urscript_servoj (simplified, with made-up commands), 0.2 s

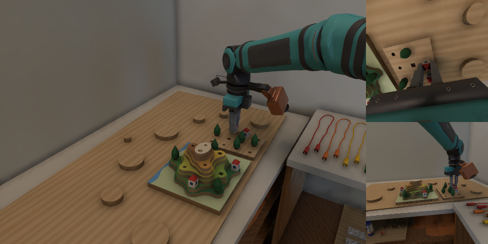R joints 16 19 91 0 70 138, 804 -212 9, 0 0 -100, 44 -90 0, 18. Camera 184 407 503, 73 -49 -49, -56 -83 -1
servoj([0.2777, 0.3389, 1.5886, 0.0009, 1.2147, 2.4115])
rq_move(214)

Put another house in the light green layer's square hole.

servoj([0.2753, 0.3203, 1.5619, 0.0009, 1.2599, 2.4139])
rq_move(221)
